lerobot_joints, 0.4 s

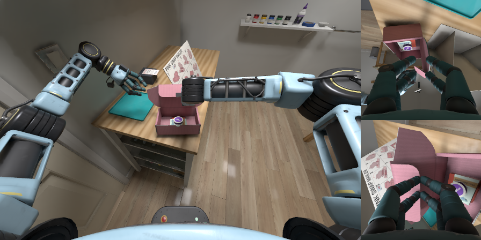R joints 101 25 -103 104 50 -74 -91, 581 -34 181, 73 1 -69, -69 -1 -73, 0, tips 19 -6 131, 19 5 131, -19 5 131, -19 -7 132. L joints 77 34 -54 51 107 -91 -163, 615 186 202, 2 -71 -70, 100 2 2, 19, tips 18 17 131, 19 -17 131, -19 -18 131, -19 17 131. Torso joints 712. Base. Head 0 50. Camera 132 1 547, 64 0 -77, 0 -100 0
{"right_j1.pos": 101.1, "right_j2.pos": 24.6, "right_j3.pos": -102.9, "right_j4.pos": 104.4, "right_j5.pos": 50.1, "right_j6.pos": -73.5, "right_j7.pos": -91.0, "right_grip.pos": 0, "right_thumb_x.pos": 18.6, "right_thumb_y.pos": -6.3, "right_thumb_z.pos": 130.6, "right_index_x.pos": 18.6, "right_index_y.pos": 5.4, "right_index_z.pos": 130.9, "right_middle_x.pos": -18.6, "right_middle_y.pos": 4.8, "right_middle_z.pos": 131.2, "right_ring_x.pos": -18.6, "right_ring_y.pos": -6.6, "right_ring_z.pos": 131.7, "left_j1.pos": 76.6, "left_j2.pos": 33.7, "left_j3.pos": -54.4, "left_j4.pos": 50.7, "left_j5.pos": 106.9, "left_j6.pos": -91.2, "left_j7.pos": -163.4, "left_grip.pos": 17, "left_thumb_x.pos": 18.5, "left_thumb_y.pos": 17.5, "left_thumb_z.pos": 131.4, "left_index_x.pos": 18.6, "left_index_y.pos": -17.4, "left_index_z.pos": 131.4, "left_middle_x.pos": -18.6, "left_middle_y.pos": -17.6, "left_middle_z.pos": 131.3, "left_ring_x.pos": -18.6, "left_ring_y.pos": 17.5, "left_ring_z.pos": 131.3, "t1.pos": 711.8, "forward.pos": 0.0, "left.pos": 0.0, "turn_left.pos": 0.0, "pan.pos": -0.1, "tilt.pos": 49.9}

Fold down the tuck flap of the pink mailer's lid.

{"right_j1.pos": 100.7, "right_j2.pos": 24.4, "right_j3.pos": -103.4, "right_j4.pos": 103.9, "right_j5.pos": 49.2, "right_j6.pos": -73.0, "right_j7.pos": -90.8, "right_grip.pos": 0, "right_thumb_x.pos": 18.6, "right_thumb_y.pos": -3.0, "right_thumb_z.pos": 129.6, "right_index_x.pos": 18.6, "right_index_y.pos": 0.3, "right_index_z.pos": 128.9, "right_middle_x.pos": -18.6, "right_middle_y.pos": -1.2, "right_middle_z.pos": 129.2, "right_ring_x.pos": -18.6, "right_ring_y.pos": 0.5, "right_ring_z.pos": 128.7, "left_j1.pos": 76.6, "left_j2.pos": 33.7, "left_j3.pos": -54.4, "left_j4.pos": 50.5, "left_j5.pos": 106.9, "left_j6.pos": -91.2, "left_j7.pos": -163.5, "left_grip.pos": 17, "left_thumb_x.pos": 18.5, "left_thumb_y.pos": 17.1, "left_thumb_z.pos": 131.7, "left_index_x.pos": 18.6, "left_index_y.pos": -17.7, "left_index_z.pos": 131.7, "left_middle_x.pos": -18.6, "left_middle_y.pos": -17.0, "left_middle_z.pos": 131.6, "left_ring_x.pos": -18.6, "left_ring_y.pos": 17.4, "left_ring_z.pos": 131.4, "t1.pos": 711.7, "forward.pos": -0.2, "left.pos": 0.0, "turn_left.pos": 0.0, "pan.pos": -0.1, "tilt.pos": 49.9}
